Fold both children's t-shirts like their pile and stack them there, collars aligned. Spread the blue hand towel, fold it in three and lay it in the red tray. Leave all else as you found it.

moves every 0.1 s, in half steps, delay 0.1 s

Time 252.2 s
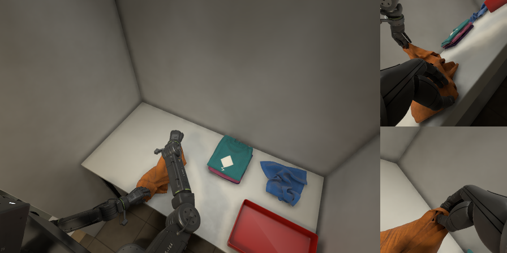C552 R477724403503591540506460591000t514537602i518549606m504548606r489541602l477543592e491687291 L439765338533590529432544441021t513476604i517443605m503440605r489444602l477442591e340722286

L500502500494500506500t502483493i500510497m500506498l500502500
L500500500494500506500t501489496r500502500l500502500
L499502498494500506500i500505499m500503500r500503500l500502500
L499502498494500506500m500503500r500503500l500503500
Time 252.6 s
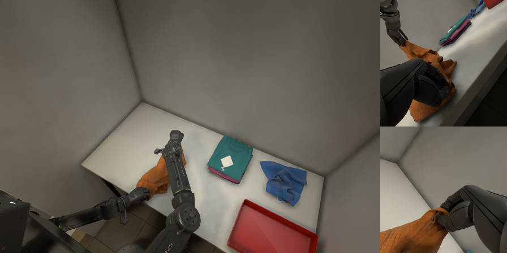C552 R477724403503591540506460591000t514537602i518549606m504548606r489541602l477543592e491687291 L439766338530592525430539440000t514459598i518452603m503447603r490447602l477446591e340722289

L499502498494500506500t500496499i500505499m500503500r500503500
L501500497495500508500t501495499i499507498m500503500r500503500l500503500
L501500497495500508500
L501502497494500506500t499512506i500497502m500498502r500503500
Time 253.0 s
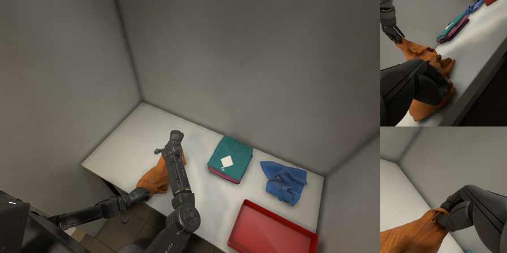C552 R477724403503591540506460591000t514537602i518549606m504548606r489541602l477543592e491687291 L439766338526594522429534439000t513458599i517452604m503450603r489451602l477449591e340722291

L499502498494500506500t499508505i500501501m500501502r500506500l500504500
L500500500496500505500
L499500498t500500502i500504501m500504501r500506499l500504500
Lt500499501i500504500m500505500r500506499l500505500
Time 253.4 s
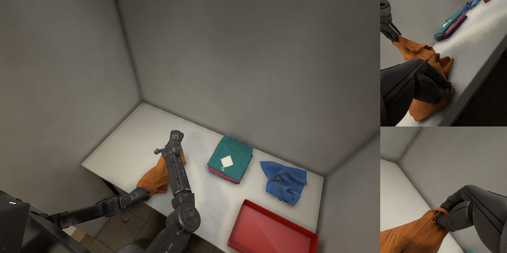C552 R477724403503591540506460591000t514537602i518549606m504548606r489541602l477543592e491687291 L439766338523595520428530438000t513464603i517453605m503451605r489456603l477453591e341722293

Lt500498501i500506500m500505500r500505500
Lt500497500i500507498m500506499l501505500
Lt500496500i500507498m500505500l501504500
Li500507498m500506500
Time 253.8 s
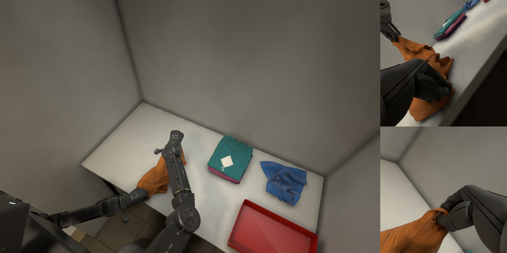C552 R477724403503591540506460591000t514537602i518549606m504548606r489541602l477543592e491687291 L439766338523595520428530438000t512462605i518455606m503457605r489461603l477458592e341722293

Li500503499m500501499
Lt501488496i499510497m500505498
Lt502479491i498514494m501507496
Lt503474488i497516493m501509496
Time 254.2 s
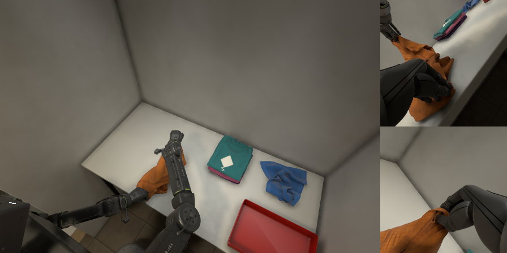C552 R477724403503591540506460591000t514537602i518549606m504548606r489541602l477543592e491687291 L439766338523595520428530438000t512462605i519456606m503458606r489462602l477460592e341722294

hold
hold
hold
L499496498
L499492498
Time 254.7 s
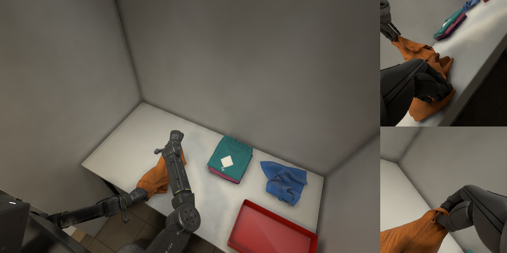C552 R477724403503591540506460591000t514537602i518549606m504548606r489541602l477543592e491687291 L439766338522595520428530438000t512455603i520459605m502460605r489462602l477460592e341722293

L498484501t504482491
L498476501
L494470501e491496520
L494464501500500500500i496513494
